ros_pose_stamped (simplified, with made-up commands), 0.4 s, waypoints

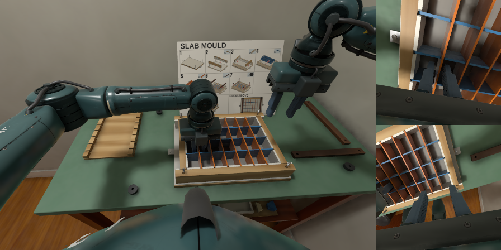R 428 -218 210, 0 0 -100, 0 -100 0, 41. L 414 -15 54, 0 -1 -100, 12 -99 1, 17. Base. Head 3 46. Camera 110 4 477, 70 3 -72, 5 -100 0
right_pose: {position: {x: 0.4281, y: -0.2177, z: 0.2095}, orientation: {x: 1.000, y: 0.000, z: -0.002, w: 0.002}}
right_gripper: {position: 0.0405}
left_pose: {position: {x: 0.4137, y: -0.0155, z: 0.0536}, orientation: {x: 0.998, y: 0.058, z: 0.000, w: 0.003}}
left_gripper: {position: 0.0168}
base: {forward: 0.0000, left: 0.0000, turn_left: 0.000}
head: {pan: 0.049, tilt: 0.801}

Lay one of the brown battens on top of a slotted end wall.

right_pose: {position: {x: 0.4383, y: -0.2425, z: 0.2012}, orientation: {x: 0.994, y: -0.110, z: -0.021, w: 0.001}}
left_pose: {position: {x: 0.4121, y: -0.0077, z: 0.0852}, orientation: {x: 0.997, y: 0.080, z: 0.001, w: 0.003}}
base: {forward: 0.0000, left: 0.0001, turn_left: 0.000}
head: {pan: 0.051, tilt: 0.801}
